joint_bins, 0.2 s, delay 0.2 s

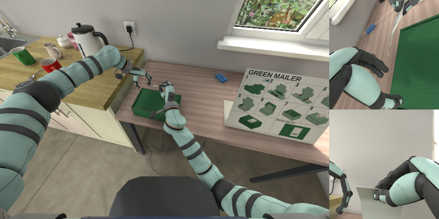R joints 17 -4 -30 100 -55 -34 103, 542 19 1008, 80 47 -37, 56 -37 74, 0, tips 13 35 104, 17 42 105, 3 47 103. L joints 75 40 -65 57 132 -68 -27, 608 114 960, -8 -9 -99, -39 92 -5, 44, tips 13 -11 104, 17 -68 105, 4 -68 105. Torso joints 284. Base. Head 0 48. Camera 114 1 1404, 60 0 -80, 0 -100 0

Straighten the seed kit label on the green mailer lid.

127 136 118 123 111 123 157 0 128 128 128 128 128 128 128 128 128 127 126 127 129 125 132 129 139 128 128 128 128 128 128 128 128 128 128 128 128 128 128 128
